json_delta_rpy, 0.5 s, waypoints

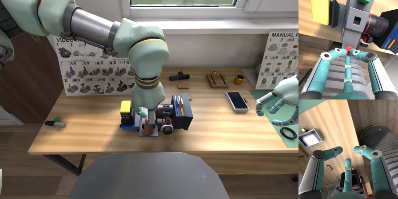R 360 -406 190, 0 0 -100, -64 76 0, 33, tips 0 -25 147, 22 12 147, -21 12 146. L 363 -1 186, 0 0 -100, 69 -73 0, 10, tips 0 13 147, 12 -7 147, -11 -6 146. Base. Head -1 49. Camera 103 -3 568, 66 0 -76, -1 -100 0

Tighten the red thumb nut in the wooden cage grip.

{"right": {"position": {"x": 0.0, "y": -0.3, "z": -0.1}, "rotation": {"roll": -0.1, "pitch": 0.0, "yaw": 0.4}, "thumb": {"thumb_x": 0.0, "thumb_y": -0.2, "thumb_z": 0.1}, "index": {"index_x": 0.2, "index_y": 0.2, "index_z": 0.1}, "middle": {"middle_x": -0.1, "middle_y": 0.1, "middle_z": 0.0}}, "left": {"position": {"x": 0.3, "y": 0.1, "z": -7.3}, "rotation": {"roll": 0.2, "pitch": 0.0, "yaw": 33.0}, "grip": 0.08, "thumb": {"thumb_x": 0.0, "thumb_y": 0.2, "thumb_z": -0.4}, "index": {"index_x": -0.2, "index_y": 0.9, "index_z": 0.5}, "middle": {"middle_x": -0.5, "middle_y": -0.4, "middle_z": 0.4}}, "base": {"forward": 0.2, "left": 0.0, "turn_left": 0.0}, "head": {"pan": 0.3, "tilt": -0.1}}
